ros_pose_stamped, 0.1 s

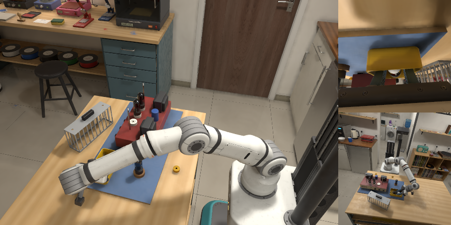R 673 176 889, 1 -73 -68, 100 1 0, 35. Base. Camera 315 731 1698, 14 -75 -65, -98 -21 2
pose: {position: {x: 0.6734, y: 0.1755, z: 0.8889}, orientation: {x: 0.645, y: 0.651, z: -0.280, w: 0.286}}
gripper: {position: 0.0346}
base: {forward: 0.0000, left: 0.0000, turn_left: 0.000}

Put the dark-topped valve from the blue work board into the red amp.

pose: {position: {x: 0.6731, y: 0.1854, z: 0.9226}, orientation: {x: 0.649, y: 0.649, z: -0.278, w: 0.284}}
gripper: {position: 0.0496}
base: {forward: 0.0002, left: 0.0000, turn_left: 0.000}
